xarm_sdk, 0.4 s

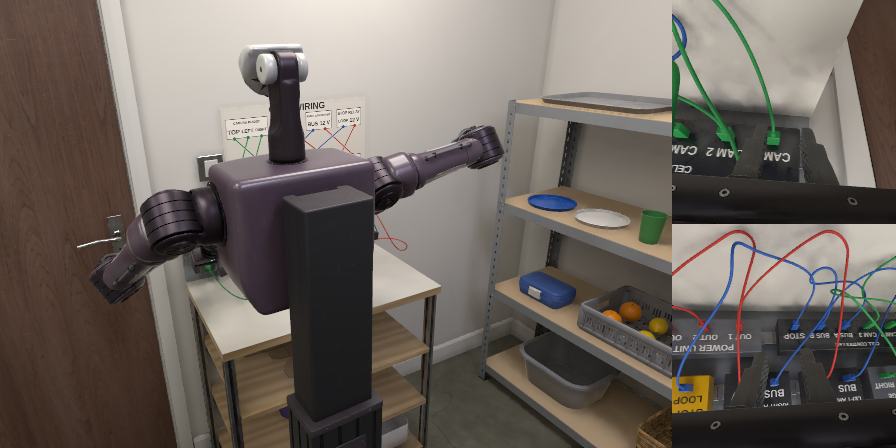R 485 -365 207, 75 14 -64, -18 98 1, 31. L 632 43 106, 65 -2 -76, 3 100 0, 31. Base. Camera -783 367 792, 81 -46 -36, -50 -87 -2
right.set_servo_cartesian([484.8, -365.3, 207.2, 179.5, 50.2, -169.8])
right.set_gripper_position(237)
left.set_servo_cartesian([632.3, 42.5, 106.3, -179.9, 40.3, 178.3])
left.set_gripper_position(237)
base.move(0.0, 0.0, 0.0)

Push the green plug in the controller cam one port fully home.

right.set_servo_cartesian([485.2, -365.4, 207.4, 179.5, 50.2, -169.8])
left.set_servo_cartesian([576.1, 91.7, 122.9, -180.1, 41.2, 176.7])
base.move(-0.1, 0.0, 0.0)
